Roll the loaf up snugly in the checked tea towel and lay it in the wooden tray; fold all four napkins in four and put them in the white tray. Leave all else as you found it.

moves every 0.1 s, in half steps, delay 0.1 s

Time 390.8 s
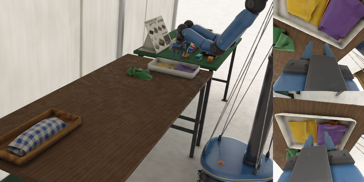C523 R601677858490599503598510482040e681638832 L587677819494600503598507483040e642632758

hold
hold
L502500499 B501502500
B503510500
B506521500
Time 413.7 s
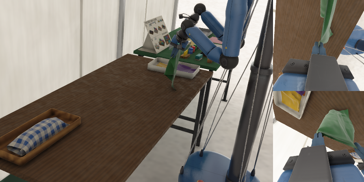C523 R584630784460591515527527407002e672621762 L567642734477591536590533473005e629621658

R512508506491524502500 L499474496484500512500
R512508506491524502500 L499474498484498512500
R512508506491524502500 L499474498484498512500
R511508504491522502500 L499476498484500512500
R511510501491522502500 L499478498484500512500
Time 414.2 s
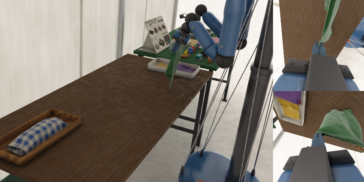C523 R586631784461591515504517402002e675621761 L567636733467592522586539468005e625621663

R508510501493522501500 L499480498486498511500
R506506501497514500500 L499486498
hold
hold
hold
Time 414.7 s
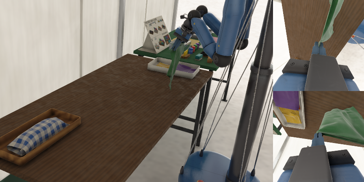C523 R588633784462591515493513401002e676621761 L567633733462591516585541466005e623621665

hold
hold
hold
hold
hold
hold
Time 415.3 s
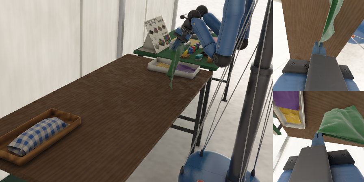C523 R588633784462591515493513401002e676621761 L567633733462591516585541466005e623621665

B495501500
B482504500
B467508500
B457511500
B457510500
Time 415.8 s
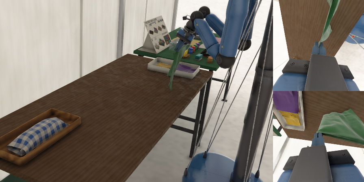C523 R596633778463592515493513401002e686621753 L576633727463592515585540466005e633621658

B467508500
B484504500
hold
hold
hold
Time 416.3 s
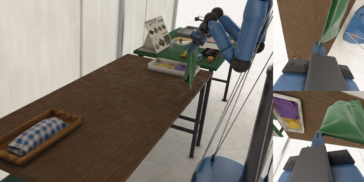C523 R606632771462591515493514401002e694621747 L585633720462591516585541466005e641621652

hold
hold
hold
hold
hold
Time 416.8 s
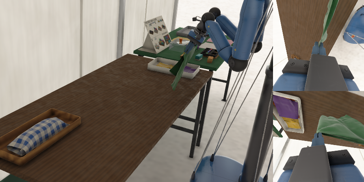C523 R606632770462591515493514401002e694621748 L585632719462591516584542466005e641621652

hold
R492504506500500500500 B500500500
R498500501500500500500
hold
L506496495
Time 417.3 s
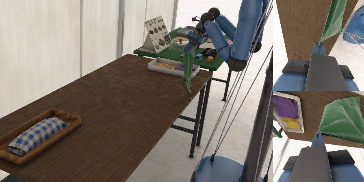C523 R605633771462591515493513401002e694621748 L584633720462591515585541466005e641621652

hold
R500502503
hold
hold
hold
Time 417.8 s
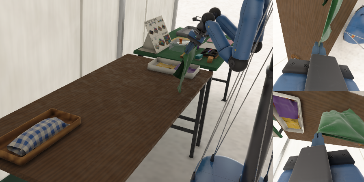C523 R605633771462591515493513401002e694621747 L584633720462591515585541466005e641621652

hold
hold
hold
hold
hold
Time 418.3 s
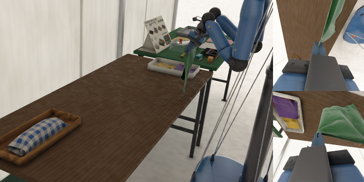C523 R605632771461591515493513401002e694621747 L585633720462591516585541466005e641621652

hold
hold
hold
hold
hold
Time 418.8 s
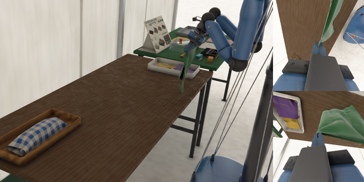C523 R605632771462591515493513401002e694621747 L585633720462591516585541466005e641621652

hold
hold
hold
hold
hold
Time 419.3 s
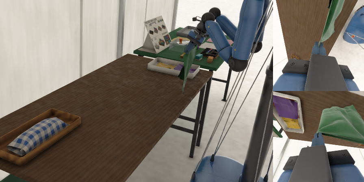C523 R605632771462591515493513401002e694621747 L585633720462591516585541466005e641621652

hold
hold
hold
hold
hold
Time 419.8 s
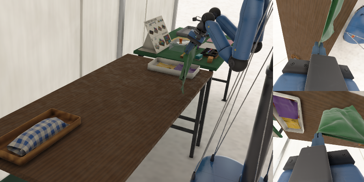C523 R605632771462591515493513401002e694621747 L585633720462591516585541466005e641621652

hold
hold
hold
hold
hold
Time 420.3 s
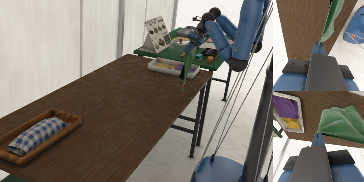C523 R605632771462591515493513401002e694621747 L585633720462591516585541466005e641621652

hold
hold
hold
hold
hold
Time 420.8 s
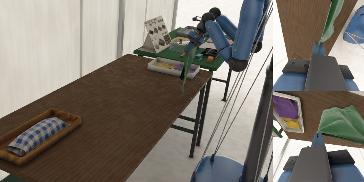C523 R605632771462591515493513401002e694621747 L585633720462591516585541466005e641621652

R499502496495500506500 L496500495500502500500
R500502490487500513500 L493500491
R500502487484498515500 L491500489500502500500
R500502487485498517500 L494502489500504500500
R500504487485500517500 L493502488500504500500
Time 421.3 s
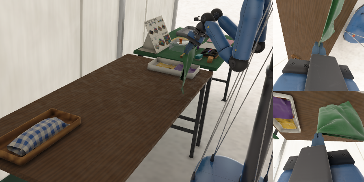C523 R605633768452587504492500400002e700620745 L583633718462591516584541465005e642621651

R499504486485500517500 L493502488500504500500
R499504486485500517500 L493502488
R499504486485500517500 L495502486499502498500
R499504486485498517500 L495502486499504498500
R499504483482500516500 L495504486500504500500
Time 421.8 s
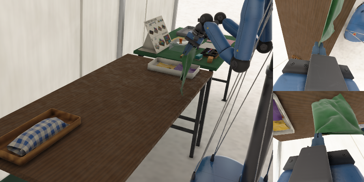C523 R604634764438578492493484402002e708618739 L581634714464592517583540462005e643621649

R499504483477506516500 L495504484
R499504483474510515500 L495502484
R499504483472512516500 L496502485
R499504483469512516500 L498504484
R499504483469514516500 L498504481
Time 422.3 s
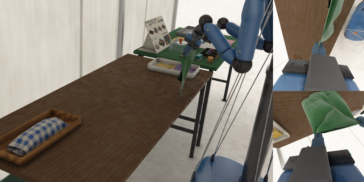C523 R604635759426564480488458410002e715615732 L580635710464591517583540461005e646621646

R501506482469514516500 L500504480
R501506482469514516500 L501506482
R501506482471512518500 L501506482
R501506482471512518500 L501506479
R499506483473512514500 L502506480
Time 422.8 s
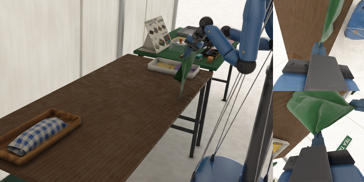C523 R604637754415545474486432428002e721610726 L580636704464591517583540461005e649621642

R500504490483508508500 L501504489
hold
R500500500498500501500 L500500500
hold
hold
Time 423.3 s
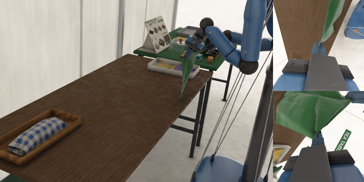C523 R604637753412540474486426434002e723609725 L580637703463591517583540461005e651620641

hold
hold
R499498498
hold
hold
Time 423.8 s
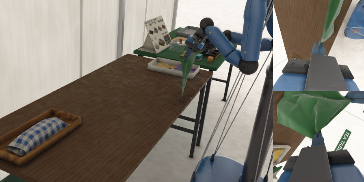C523 R604637753412540474486426434002e723610725 L580637703463591517583540461005e651620641

hold
hold
hold
hold
hold
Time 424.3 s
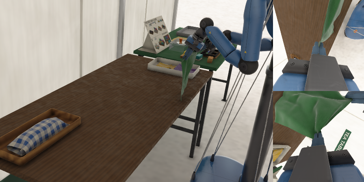C523 R604637753412540474486426434002e723610725 L580637703463591517583540461005e651620641

hold
hold
hold
hold
hold
hold
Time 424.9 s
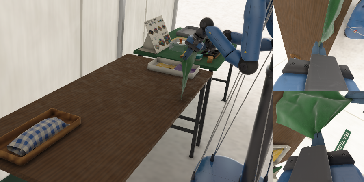C523 R604637753412540474486426434002e723610725 L580637703463591517583540461005e651620641

hold
hold
hold
R516500488496502498500 L512500486
R532502475493504498500 L525502473500502500500
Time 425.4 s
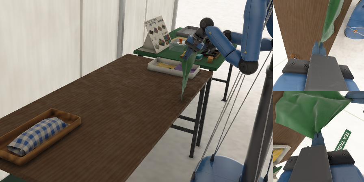C523 R605637752412540474486426435002e724609725 L581637702464592517583540461005e652620640

R538504473490506497500 L530504470
R534506476490506497500 L530506470
R530510480492504499500 L526508475498502501500
R527512482490504497500 L521512478
R523518484486506495500 L517518482499502498500
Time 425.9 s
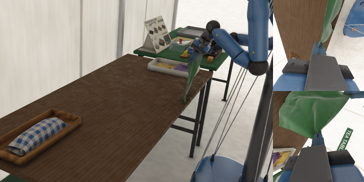C523 R614639746412540475481421442002e734602721 L589639694463591517582541459005e661617631

R522524486482506493500 L518524484
R523532487481506492500 L518532484499502498500
R521540488481506492500 L516540485500502497500
R519546488482506493500 L515546486499500496500
R515548491482504493500 L511546489498500497500
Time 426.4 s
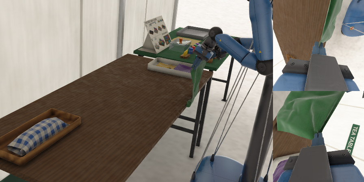C523 R620649742413541473473413458002e735599718 L593649690466592517582538458005e667614624

R509530495489502496500 L506530495
R501510502
hold
hold
hold
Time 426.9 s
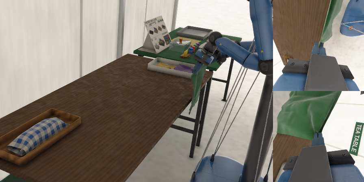C523 R621653741414541471471412463002e734600717 L594653690467593517583537458005e668613623

hold
R500498500
hold
hold
R501504502 L499504498
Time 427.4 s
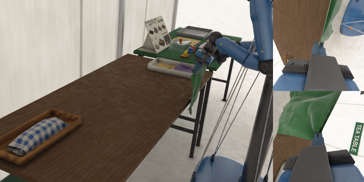C523 R621653741413541471471412462002e734600717 L594653690467593517583537458005e668613623

R501516502e504516502 L499516498e503516500
R500530500e505532504 L500530500e503534500
R500542500e501542502 L500542500e502542499
R501552502e498544501 L500552500e503540498
R500548503e498542501 L500548500e503540500
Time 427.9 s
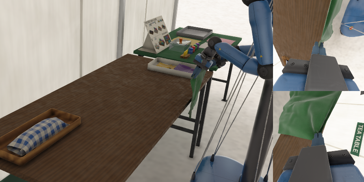C523 R621663741413541472471412462002e734608718 L594663690467593517583537458005e669621623

R500538503e500540500 L500538500e503538500
R500538500e502538499 L499538498e503538500
R502538499e502538499 L499538498e503538500
R503536500e502538499 L500536500e500538500
R501536502e502538499 L500536500e500540500
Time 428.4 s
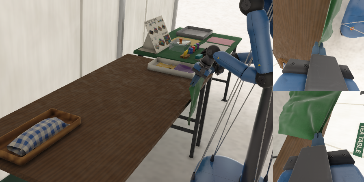C523 R621674741413541472471412462002e734619718 L594674690467593517583537458005e669632623

R501536502e502538499 L500534500e501540502
R500526500e503534498 L500524500e501540502
L500510500e501522502
R501500502
R501500502
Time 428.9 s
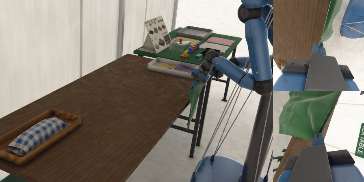C523 R621679741413541471471412462002e734626717 L594679690467593517583537458005e668639623

hold
hold
hold
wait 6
R491512505503496498500 L493512501499500496500
R481522508508492497500 L487524503497498492500
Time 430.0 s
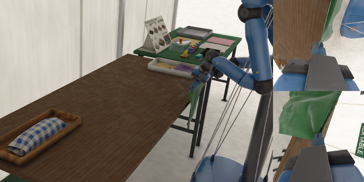C523 R620680742414542471471413461002e733627718 L594680690468593516583536457005e668640624

R475526510510488497500 L481526508497498492500
R471526512510488497500 L476524508497498492500
R470524513510488497500 L473522508497496492500
R469520512510488497500 L475520510497496492500
R464516513510490497500 L470518510497498492500
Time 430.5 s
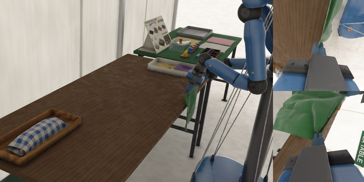C523 R612687744418547466474417450002e725635725 L588687692474596513587529459005e662643633

R460514513510490497500 L464516513497500492500
R457514516509488498500 L458514515497500492500
R454512516509488498500 L454514516497500492500
R451512518509490498500 L449514516495500494500
R451510518510490500500 L448512518495500494500
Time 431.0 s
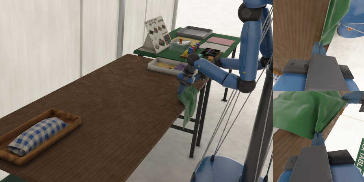C523 R600690748423551462478422441002e713642734 L576691696481598509588521458005e651647644

R451510518510488500500 L449510519497500492500
R452510517509490498500 L451508518497500492500
R452508517506492498500 L451508518498500494500
R453506518504494499500 L453508518498500497500
R453506518503496498500 L455506517498500497500
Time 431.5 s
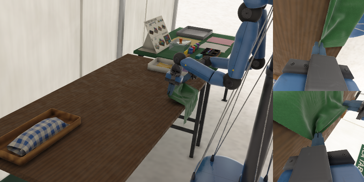C523 R586693753427554458483426434002e699646742 L562694701488599506589514457005e636647655

R453506518503496498500 L453506518498500494500
R453506518503496498500 L453506518
R455506520503496498500 L453504518498500497500
R455504520503496498500 L453504518496500495500
R455504517503496498500 L453504518496500495500
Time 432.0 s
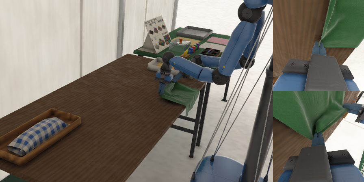C523 R573694758429556457484428432002e685647749 L549696706493600504590508457005e621644663

R457504516503496498500 L456506519499500496500
R458504517503496498500 L458506517499500496500
R459504519 L459504516498500497500
R461502518500500497500 L459504516498500497500
R461502518499500496500 L459504516499500496500
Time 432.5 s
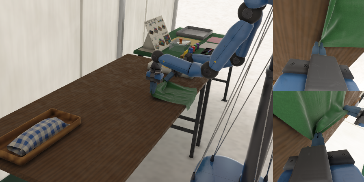C523 R561696762432558456485430431002e672646755 L537698711497600502590504457005e608638670

R461502518 L462502517499500496500
R462502517500500497500 L462502517
R464502515499500496500 L461504515498500497500
R464502515499500496500 L463504514498500497500
R464502515499500496500 L464504515498500497500
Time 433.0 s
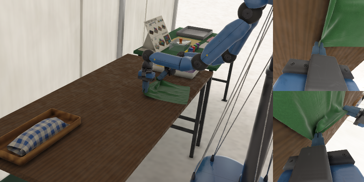C523 R550697767434560455482429431002e660643761 L526699716501600500590499457005e595630677

R464502515 L464504515499500496500
R468502515500500497500 L467502516
R481500508500500497500 L482500509499500498500
L494498502
hold
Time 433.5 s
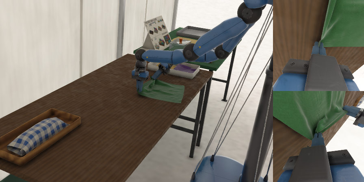C523 R543697770436562455480430432002e651640764 L519700719504600499590496457005e585620682

hold
hold
hold
R501502502
hold
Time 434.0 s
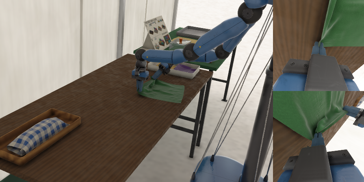C523 R543697770435562455481430432002e652640764 L520700719503600499590496457005e585620682

R501500502
hold
hold
hold
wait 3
R500492500494510505500 L500500500500498500500
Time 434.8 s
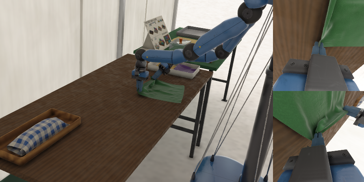C523 R543697770435562455481430432002e652640764 L520700719503600499590496457005e585620682

R500484503489518511500 L500502500500496500500
R500482503487522513500 L499502498499496498500
R500480503485522514500 L500502497499496498500
R498482504485522514500 L499502498500496500500
R498482504485522514500 L500502500502496499500
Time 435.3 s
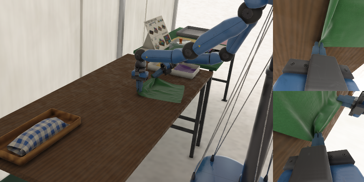C523 R543693771421548462477419445002e659643761 L519701718504600498592495460005e584619682

R500482503485520514500 L498502501500496497500
R500482503487520513500 L499502498499496498500
R500482503487522513500
R500482503485522514500 L499502498499496498500
R501480504485522514500
